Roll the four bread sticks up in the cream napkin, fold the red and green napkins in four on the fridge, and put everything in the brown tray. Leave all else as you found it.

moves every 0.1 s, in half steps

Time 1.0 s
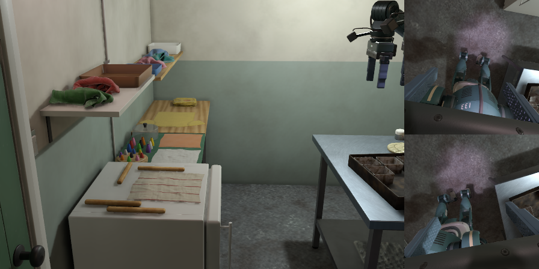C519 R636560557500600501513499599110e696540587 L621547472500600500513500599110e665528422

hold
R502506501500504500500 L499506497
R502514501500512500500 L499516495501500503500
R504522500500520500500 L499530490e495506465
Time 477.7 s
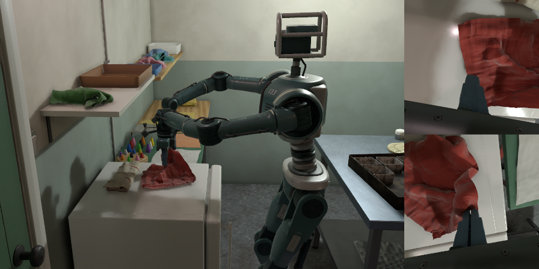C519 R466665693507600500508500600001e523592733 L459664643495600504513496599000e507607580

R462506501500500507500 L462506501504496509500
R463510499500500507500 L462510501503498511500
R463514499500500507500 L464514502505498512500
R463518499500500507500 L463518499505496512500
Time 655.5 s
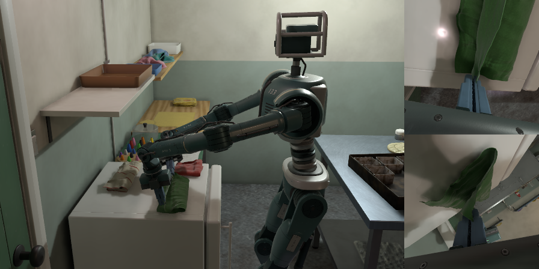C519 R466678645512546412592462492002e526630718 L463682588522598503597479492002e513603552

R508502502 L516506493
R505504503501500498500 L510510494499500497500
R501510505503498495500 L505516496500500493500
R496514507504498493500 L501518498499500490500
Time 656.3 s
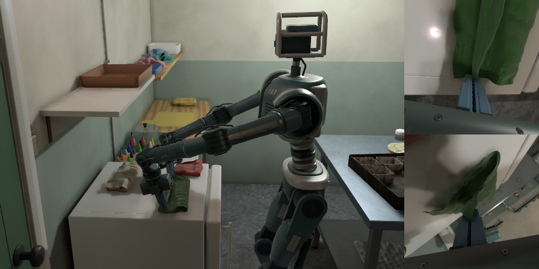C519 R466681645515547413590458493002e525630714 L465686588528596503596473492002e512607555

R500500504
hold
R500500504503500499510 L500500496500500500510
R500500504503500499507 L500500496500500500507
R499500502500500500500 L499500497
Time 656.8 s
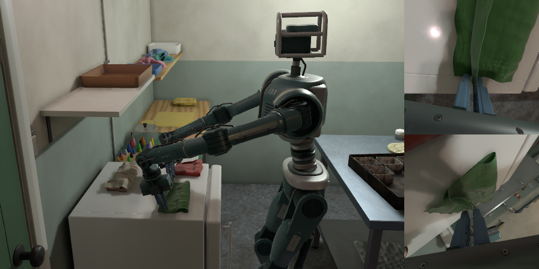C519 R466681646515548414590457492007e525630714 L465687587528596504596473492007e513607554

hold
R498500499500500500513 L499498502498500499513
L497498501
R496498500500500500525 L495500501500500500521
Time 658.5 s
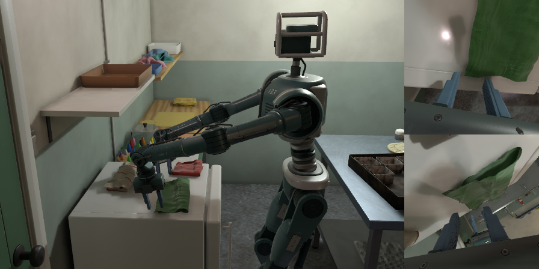C519 R458679650511553416595468492040e522625707 L456685586518598505598482491039e512606556

R489466535506500517500 L488466497502498513500
R493458540506498517500 L489458498502498513500e508470470
R500462539505498515500 L496462500500492512500e511468469
R505470535505500512497 L499466502501484510500e509474473
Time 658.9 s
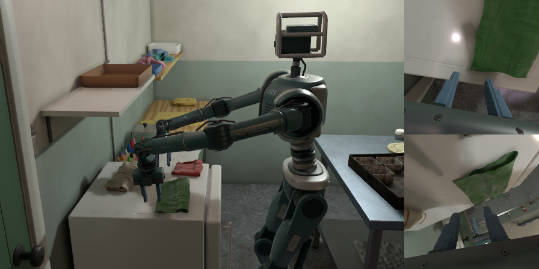C519 R456671658505558418598481492040e524622721 L454677586508599506600492494042e514600550

R510478531502500508500 L504472505501476505500e508480479
R512482530502500508500 L507474509501470503500
R516484528501500505500 L511478513501466503500
R520488526501500505500 L515478514501466503503
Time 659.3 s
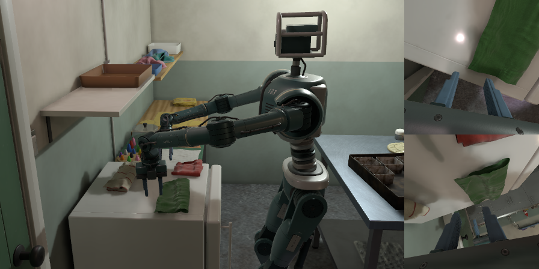C519 R459667664501559420599487492037e528620732 L455671588503600508599496516042e516597545

R524488523501500505500 L519478516499468502500
R525488524501500505497 L519480518499466502500
R525490524501500505500 L520482521501466503500
R525492524503498506500 L520484521500466504500
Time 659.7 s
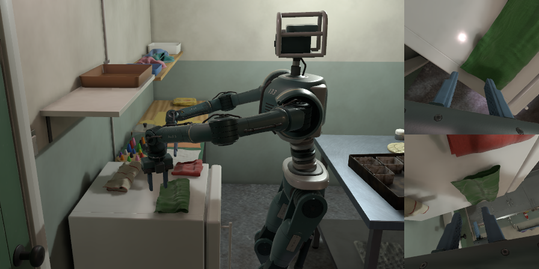C519 R464665669498560420599491491034e533619741 L459667592499600508592498539045e517594542

R525492524502498508500 L522486522501466503500
R524494523501500505500 L520486521501466503500e502482497
R521496524502500504500 L519488523499466502500e499482502
R520498526501500503497 L519490523498468499503e497488505
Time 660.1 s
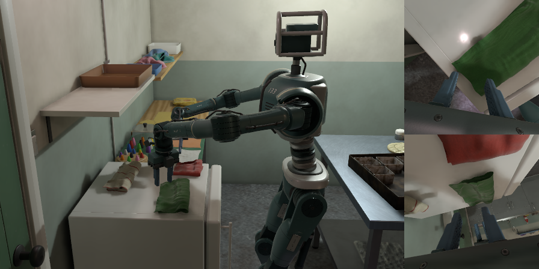C519 R469663674496562421600496492034e538617748 L464663596494600507579500562045e518590541

R520500526501500503500 L519490523499468497500e495492509
R518496525e518492525 L520488526499466497503e496488507
R518496525502500501500 L522490527499466497500
R518496525502500501500 L521490528499466497500
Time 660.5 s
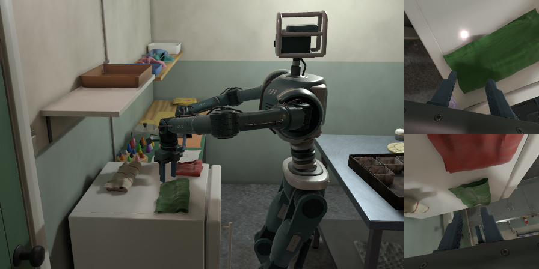C519 R473663680495562422600498491031e543616753 L468661602495600505561500579049e517588542

R519500523 L520492530499466497500
R516498524502498501500 L520492533499466497500
R516498524502500501497 L522492534498466499503
R516498524502500501500 L522494534498468499500
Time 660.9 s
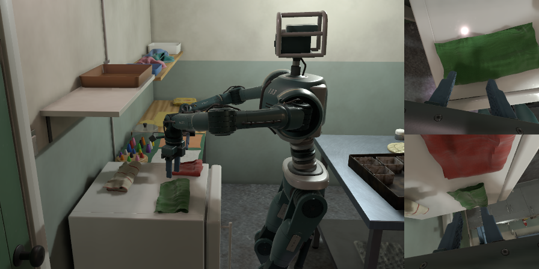C519 R477662685495563423600499492030e547615757 L472660608495600503540500592052e516587546

R518500525502500501500 L523494536499466497500e490490522
R516500524 L521496535499468497500e489486526
R513500517502500501500 L518498529499474497500e491490523
R509500512 L514500520499482497500e495500513
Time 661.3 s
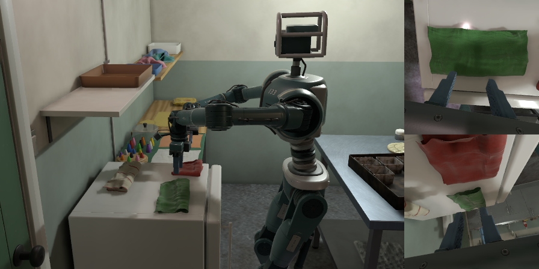C519 R481662690494564424600499492028e551614760 L477659616496600501518500598052e513585551

R503498506 L507498509500490500500
R501500503
hold
hold
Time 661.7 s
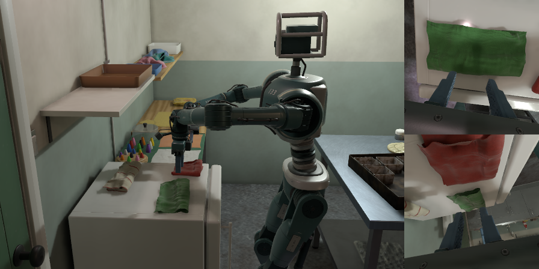C519 R481662690494564424600500492028e552614761 L478659617496600501513500599052e513585551

L498506515
L495514532501498498503
L493524547501494498500
L491530555498492499500
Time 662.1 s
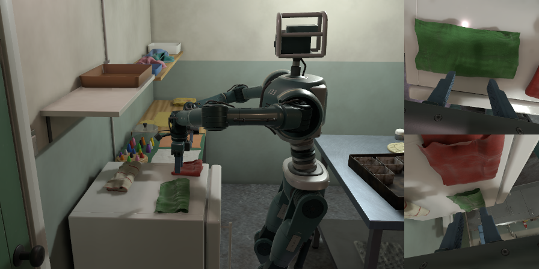C519 R481662690494564424600499492028e552614761 L477662624497600501510500599055e511587557

L492534558498492499500
L493536556500494500500
L490538552500494500500e488522556
L490540550501492498500e489520558
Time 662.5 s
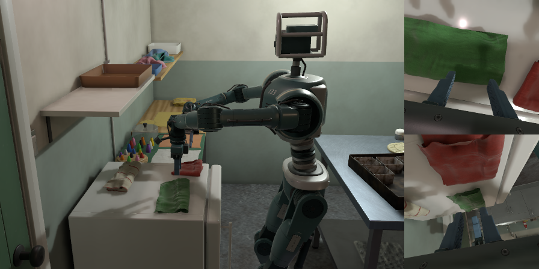C519 R481662690494564424600500492028e552614761 L475670636498600500505500600055e507592570

Re500498500 L490544550501492498500e493528556
L492546546500494500503
L491548543500494500500
L491550539501494498500
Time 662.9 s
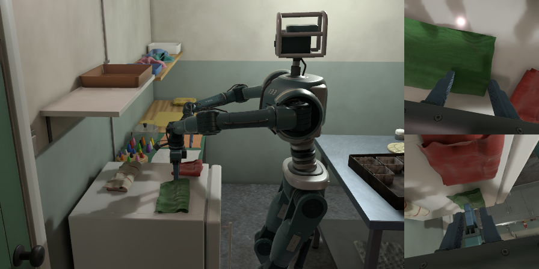C519 R481662690494564424600499492028e552614761 L473680646499600500500500600058e506599582

L492540530501496498500
L495528520500496500500
L497514510
hold
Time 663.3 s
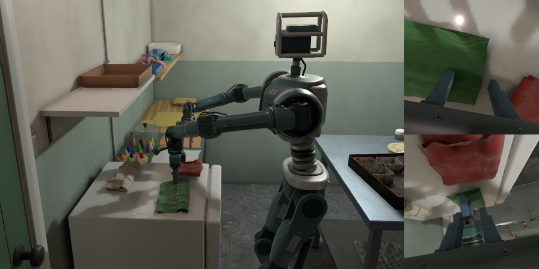C519 R481662690494564424600500492028e552614761 L472686650500600500498500600058e507604588

hold
hold
L501504498
L501510498500500500497
L501516498
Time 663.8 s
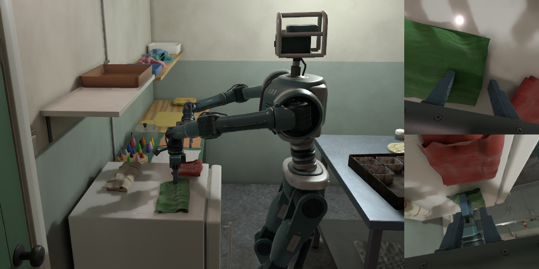C519 R481662690494564424600500492028e552614761 L472687649500600500498500600055e507605588

L499518497
L501520498
L500520500
L500516500
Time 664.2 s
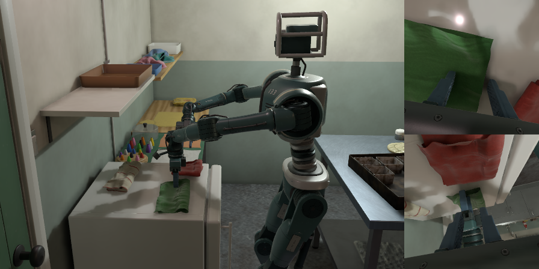C519 R481662690494564424600499492028e552614761 L472691649500600500498500600055e508608589

L500510500
hold
hold
L499508497500500500497
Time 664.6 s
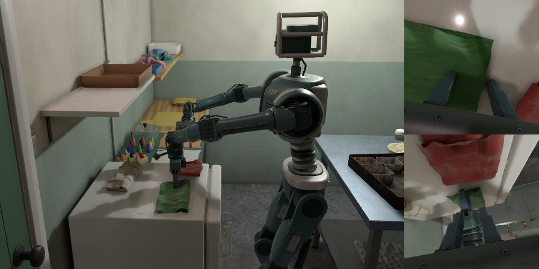C519 R481662690494564424600500492028e552614761 L472691649500600500498500600055e508608589

hold
L501506498503500499497
L500506496503500499493
hold
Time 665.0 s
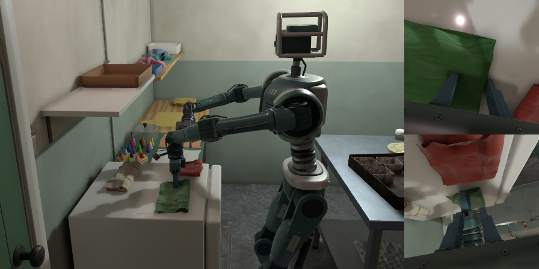C519 R481662690494564424600500492028e552614761 L472691648500600500498500600045e508608589

L499508497500500500497
L500508496
L500508496503500499497
L500508496
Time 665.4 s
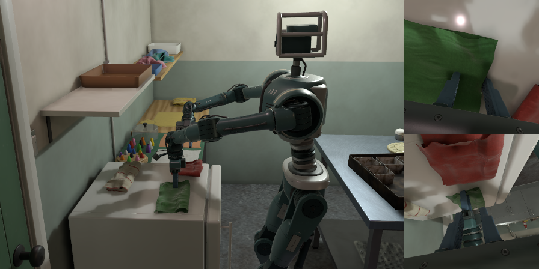C519 R481662690494564424600500492028e552614761 L472691648500600500498500600039e507608588

L500508496500500500496
L501508494
L500508496500502500497
hold
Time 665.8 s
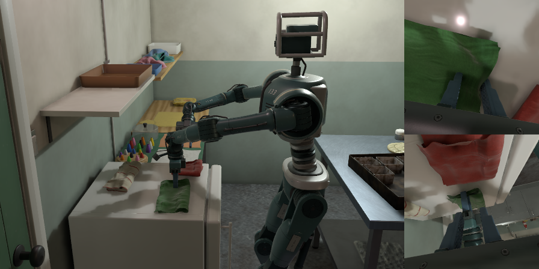C519 R481662690494564424600500492028e552614761 L472691647500600499498501600032e507608588

L500508496503500499497
hold
L500508496500500500497
L501508494
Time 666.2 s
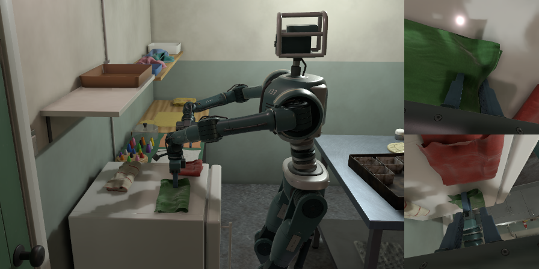C519 R481662690494564424600500492028e552614761 L472691647500600500498500600026e507608587

L501508494500500500497
Le499496497
L500508496501500498496
L501508494
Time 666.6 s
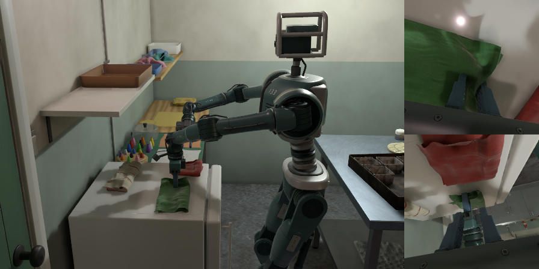C519 R481662690494564424600500492028e552614761 L472691646500600500498500600019e507607586

L500508496500500500497
L501508494500500500500
L500508496500500500497
L501508494
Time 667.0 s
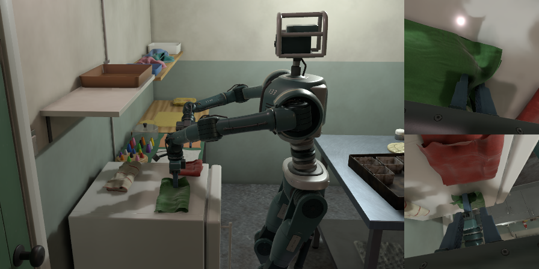C519 R481662690494564424600500492028e552614761 L472691645499600500498500600013e507607585

L502508497501500498497
L500508496
L501508494500500500497
hold
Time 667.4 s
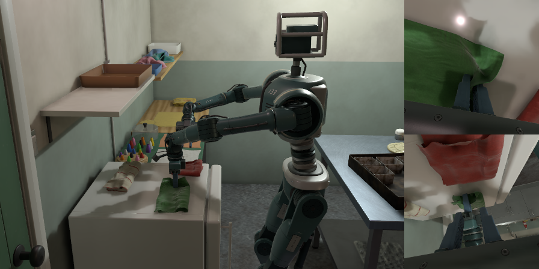C519 R481662690494564424600500492028e552614761 L472691645500600500498500600007e507607585

L501508494500500500497
L501508494
L501508494
L501508494
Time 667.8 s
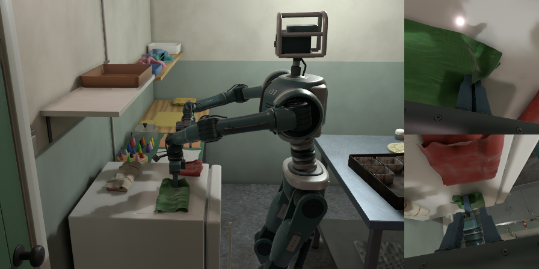C519 R481662690494564424600500492028e552614761 L472691644499600501498499600002e507607584

L502508492
hold
hold
hold
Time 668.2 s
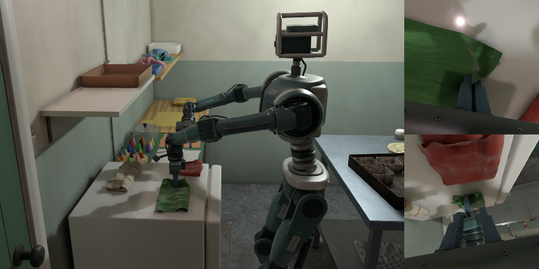C519 R481662690494564424600500492028e552614761 L472691644499600501498499600002e507606583

L502500497501500498500
L500492496505500499500
L500480496510500499500
L500472496514500499500
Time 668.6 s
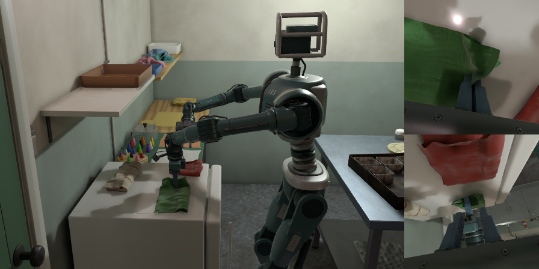C519 R481662690494564424600499492028e552614761 L472688643500600506498494600002e507606580

L500470496516500500500
L501472491516500500500
L500472488518500501500
L499474486518500501500
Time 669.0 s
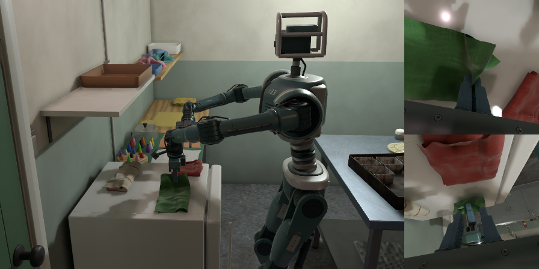C519 R481662690494564424600499492028e552614761 L472682641499598518498482598002e508603570

L500480488514500499500
L501488491510500499500
L500494496
hold
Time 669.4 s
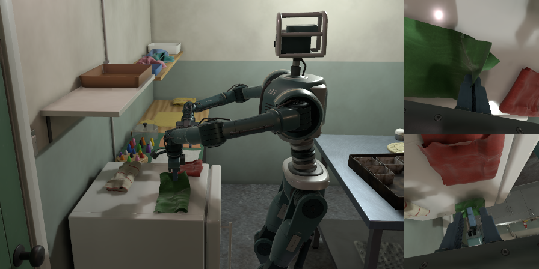C519 R481662690494564424600499492028e552614761 L472680639499597524498476597002e509603564

hold
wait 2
L501494494504500500500
L501486487512500500500e507490469
L499478478518500501500e513494454
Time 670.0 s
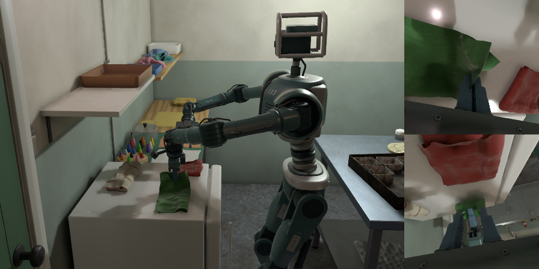C519 R481662690494564424600499492028e552614761 L472678638499596528498472596002e510602561

L499474474521500500500
L498476471523500500500
L499482469523500500500
L499486467523500500500
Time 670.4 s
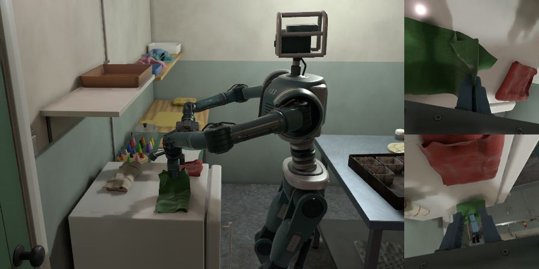C519 R481662690494564424600499492028e552613760 L472673632499590543498457590002e515604549

L500488465521500500500
L500490465521500500500
L500490465523500500500
L499494462523500500500
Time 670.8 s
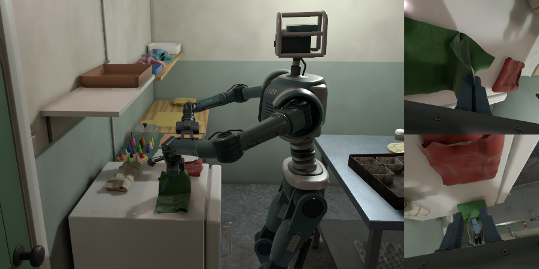C519 R481662690494564424600499492028e552613760 L472671624499582558499442582002e521607538

L498496464521500500500
L498502464521500500500
L500504465523500500500
L501508463523500500500
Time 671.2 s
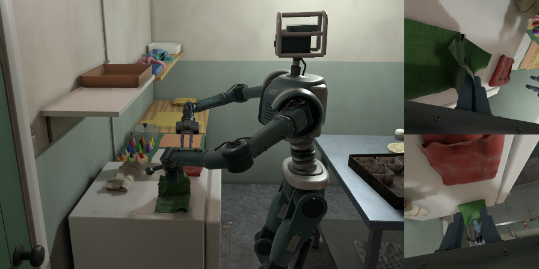C519 R481662690494564424600499492028e552613761 L471671617499571570499430571002e528612532

L500510465523500500500
L500514468522500501500
L499516469522500501500
L499520469523500500500
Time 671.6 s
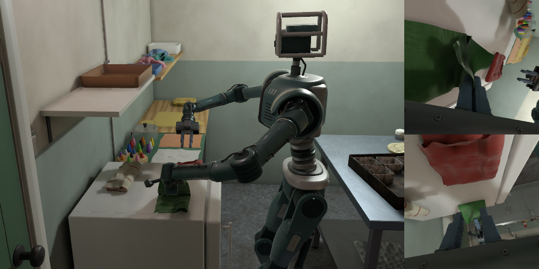C519 R481662690494564424600499492028e552613760 L471673609498558581499419558002e534619528

L498522471523500500500e514526499
L501526475521500500500
L500526479518500501500
L499522486514500499500
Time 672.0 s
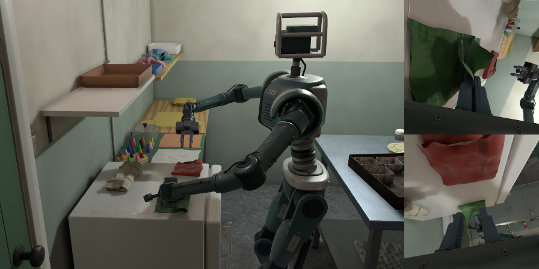C519 R481662690494564424600499492028e552614761 L471679604498545589499411545002e537625529

L499516490510500499500
L500508496
L501504498502500501500
hold
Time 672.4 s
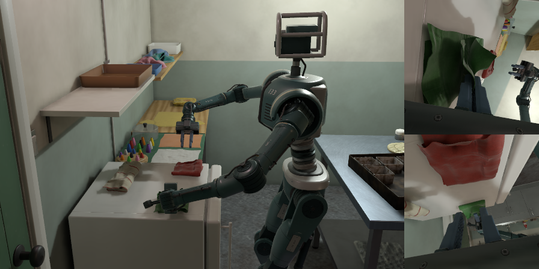C519 R481662690494564424600500492028e552614761 L471681602498540591499409540002e537628530

hold
hold
L499496497503500499500e508510502
L500494493507500500500
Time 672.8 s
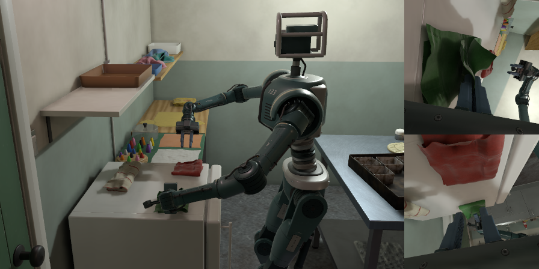C519 R481662690494564424600499492028e552614761 L471680602498539592499408539002e538628531

L500496488512500500500
L500494488516500500500
L500494488516500500500e508524510
L500496488516500500500e509526512
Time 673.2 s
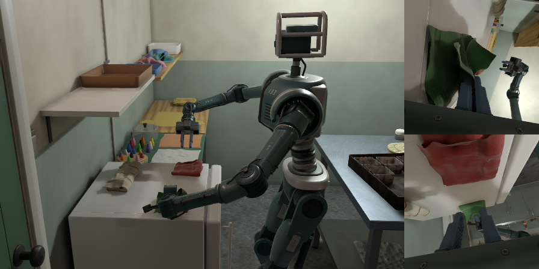C519 R481662690494564424600499492028e552614761 L471679599498528596499404528002e539632532

L501500491516500500500e507524516
L501500494516500500500e503522518
L499500497513500501500
L498502499509500501500
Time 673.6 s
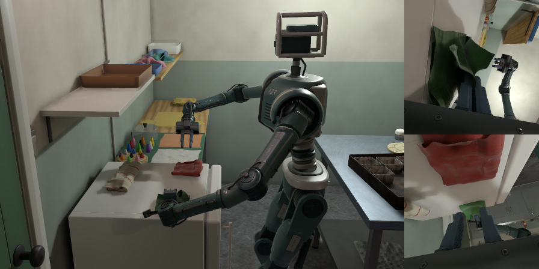C519 R481662690494564424600500492028e552614761 L471679598498518598500402518002e540637536

L500502500
hold
hold
hold
hold
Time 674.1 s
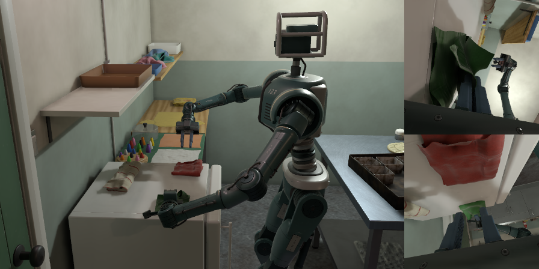C519 R481662690494564424600499492028e552614761 L471679598498517598500402517002e540637536

L500506500e503510506
L500510500500500500506e504514509
Le502512508
L500500500500500500515
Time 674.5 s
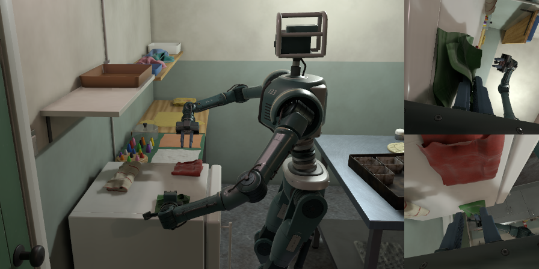C519 R481662690494564424600499492028e552614761 L471680598498517598500401517011e540639538

L501494498
L499488497500500500516e506502497
L499484497
L501486498500500500509
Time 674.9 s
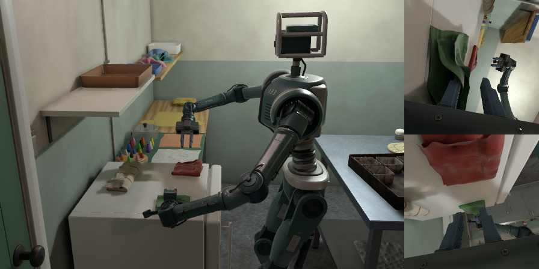C519 R481662690494564424600499492028e552614761 L471678597498517598500402517036e541640537

L499488497
L499492497
hold
L500498500
